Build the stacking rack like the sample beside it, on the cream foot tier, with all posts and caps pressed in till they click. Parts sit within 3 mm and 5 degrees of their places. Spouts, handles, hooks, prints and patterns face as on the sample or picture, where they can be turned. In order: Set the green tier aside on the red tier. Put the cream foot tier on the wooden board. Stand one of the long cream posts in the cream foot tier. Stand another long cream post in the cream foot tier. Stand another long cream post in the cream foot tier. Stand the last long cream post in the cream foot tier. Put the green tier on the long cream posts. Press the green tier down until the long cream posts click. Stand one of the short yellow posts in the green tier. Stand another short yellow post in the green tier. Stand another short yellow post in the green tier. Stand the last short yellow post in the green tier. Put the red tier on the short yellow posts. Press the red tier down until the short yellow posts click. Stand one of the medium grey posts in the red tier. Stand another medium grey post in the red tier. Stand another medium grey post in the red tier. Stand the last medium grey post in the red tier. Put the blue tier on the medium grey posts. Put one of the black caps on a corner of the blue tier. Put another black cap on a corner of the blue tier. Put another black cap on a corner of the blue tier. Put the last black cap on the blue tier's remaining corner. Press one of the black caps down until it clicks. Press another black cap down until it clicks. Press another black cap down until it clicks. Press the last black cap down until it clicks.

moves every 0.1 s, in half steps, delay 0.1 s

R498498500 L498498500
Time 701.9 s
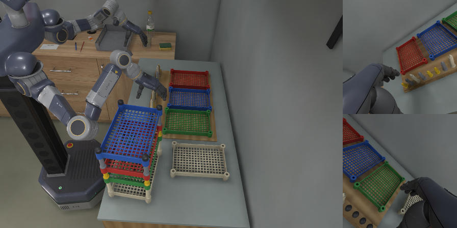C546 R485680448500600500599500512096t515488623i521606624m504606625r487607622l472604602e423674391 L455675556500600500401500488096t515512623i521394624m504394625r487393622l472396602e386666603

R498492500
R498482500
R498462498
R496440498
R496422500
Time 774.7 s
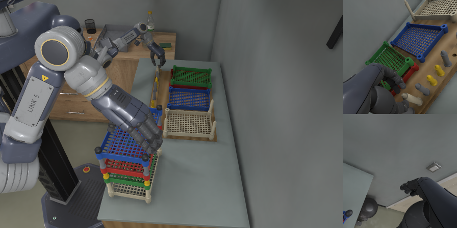C546 R483609331500600500595500470096t515488623i521606624m504606625r487607622l472604602e418618311 L487712560501600500408501539020t515470625i524435625m506436626r490460566l479461560e412679522

L498520498t500495500i500505500m500506500
L498510498t500495500i500506500m500506500
Lt500499500i500506500m500501500
Lm500500499
Lt500493498i499502499m500504498l500500499
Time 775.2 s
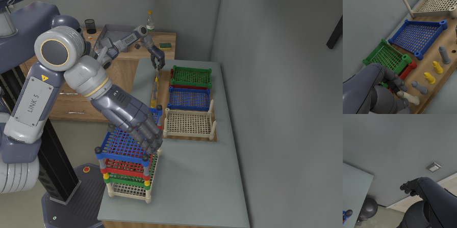C546 R483609331500600500595500470096t515488623i521606624m504606625r487607622l472604602e418618311 L487716560501600500408501539010t515467625i525442626m506442626r490460566l479461560e412681520

Lt501488496i499502498m500506497r500500497l501500498
Ll501500497
L498496500i499503499m500505498r500500497
L498484498i499504499r500500497l501500497
L498466498r500500497
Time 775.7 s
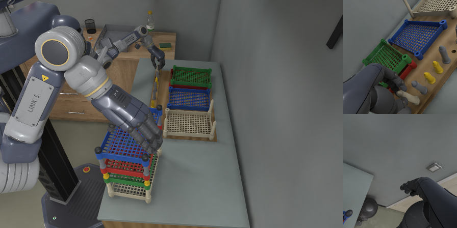C546 R483609331500600500595500470096t515488623i521606624m504606625r487607622l472604602e418618311 L487716560501600500408501539008t515465624i524441626m506442626r490460563l479461557e412681520

L498438500
L498412498i499505498r500500497l500500498e503470526
L498396496
L495390494
L500394480t501491498i499504499r500499498l500499498
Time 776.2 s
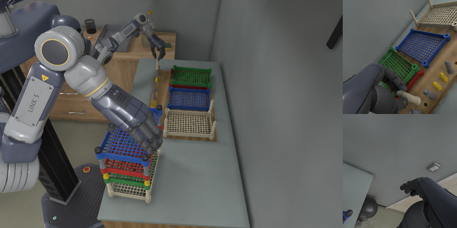C546 R483609331500600500595500470096t515488623i521606624m504606625r487607622l472604602e418618311 L488695559501600500408501539008t515465624i524441625m506442626r490460559l479461553e412675525

L506404457
L513434428500492500500
L514466406500486500500t501490497r499499499l500499499e504524483
L515494396498486500500t501489496i499505498m500507497e501536474
L517512394498486500500t501488496i498506498r499499499l500499500e504542465
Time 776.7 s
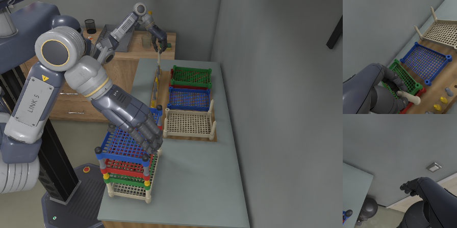C546 R484609331500600500595500470096t515488623i521606624m504606625r487607622l472604602e418618311 L491677542501600501405500533008t515465625i524441626m506442626r490459557l479460551e415673526

L517522394500486500500r500499499l500499500e506542459
L517524394500488500500
L517522394498488500500r500499499
L517522394498488500500
L517522394500488500500
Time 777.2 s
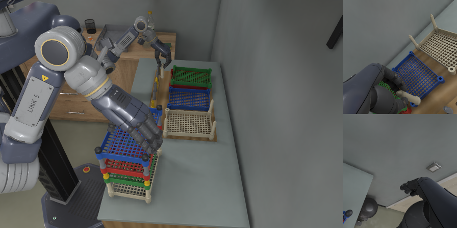C546 R483609331500600500595500470096t515488623i521606624m504606625r487607622l472604602e418618311 L497683513500600500402500520008t515465624i524441625m507443626r490457556l478459551e417684515

L515522394500486500500
L515526396500484500500e517520466
L516530400500482500500e517516466
L515540410500488500500e510518463
L512548424e500520464
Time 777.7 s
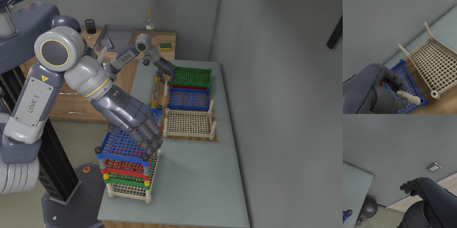C546 R483609331500600500595500470096t515488623i521606624m504606625r487607622l472604602e418618311 L502690487500600500400500507008t515465624i524441625m507443626r490457556l478459551e421691505

L505544453t500490497
L500532482t500491498i500505499m499506498
L498516496
L498504500t500491497i499504499m500505498
hold
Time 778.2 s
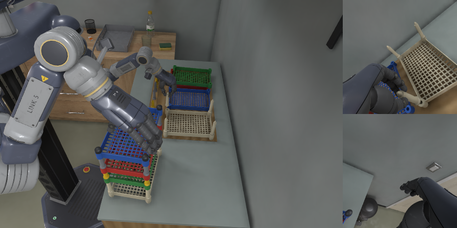C546 R483609331500600500595500470096t515488623i521606624m504606625r487607622l472604602e418618311 L504700475500600500400500506008t515465625i524442626m506443626r490457556l478459551e419695498

hold
hold
hold
L496500502
hold
hold
